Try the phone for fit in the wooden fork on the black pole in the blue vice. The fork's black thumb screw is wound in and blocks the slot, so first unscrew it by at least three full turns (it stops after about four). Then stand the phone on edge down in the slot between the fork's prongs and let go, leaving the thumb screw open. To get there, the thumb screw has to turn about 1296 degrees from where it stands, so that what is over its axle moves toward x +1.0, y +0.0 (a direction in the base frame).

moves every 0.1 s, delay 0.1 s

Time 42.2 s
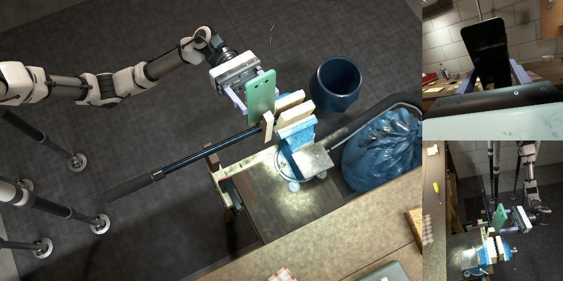C572 R525684330549473417413499450070e420747369

R501505499
R501504499
R500504499
R500504499
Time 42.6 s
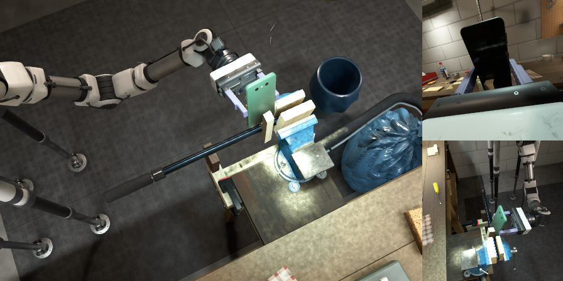C572 R525686330549473417414499450070e419747369

R500503499
hold
hold
R501500500500500500520
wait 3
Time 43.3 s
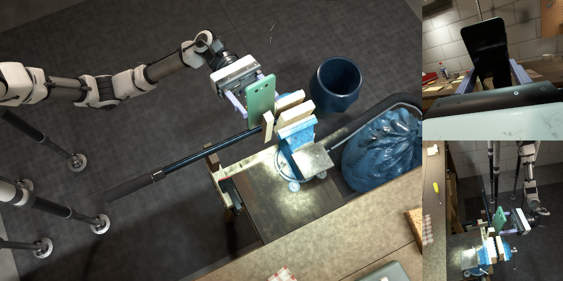C572 R525687330549473417414499450070e419748368

hold
hold
hold
hold
